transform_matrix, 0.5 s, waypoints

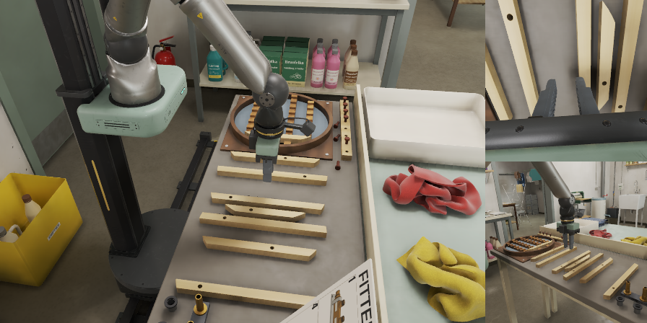R 465 -240 83, 0 1 -100, 0 -100 -1, 26. Base. Camera 545 -972 703, -15 77 -62, 98 17 -2
matrix: 1.000 0.003 -0.003 0.465 0.003 -1.000 0.007 -0.240 -0.003 -0.007 -1.000 0.083; gripper: 0.026
base: 0.000 0.000 0.000

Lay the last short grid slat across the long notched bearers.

matrix: 1.000 0.002 -0.001 0.465 0.002 -1.000 0.003 -0.308 -0.001 -0.003 -1.000 0.052
